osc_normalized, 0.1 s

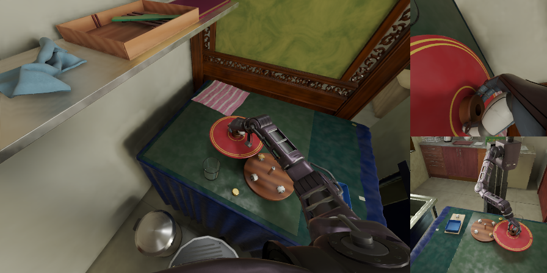R 588 -240 138, 28 -27 -92, 69 73 0, 41, tips 13 12 104, 21 66 105, 5 66 105, -8 34 48, -18 34 44. Base. Camera 126 -14 724, 61 -9 -78, -15 -99 0

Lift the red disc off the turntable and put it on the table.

[0.081, 0.058, -0.073, 0.001, 0.002, -0.016, 0.35, 0.000, 0.000, 0.000, 0.000, 0.000, 0.000, 0.000, 0.000, 0.000, 0.000, 0.000, 0.000, 0.000, 0.000, 0.000, 0.000, 0.000, 0.000]
